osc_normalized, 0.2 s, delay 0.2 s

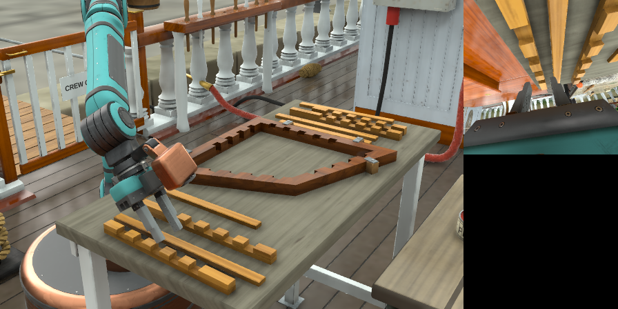R 422 -580 67, 57 -26 -78, 42 91 0, 38. Camera 742 -1417 625, -20 89 -41, 98 22 -1

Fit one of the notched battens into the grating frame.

[0.000, 0.000, 0.000, 0.000, 0.000, 0.000, 0.31]
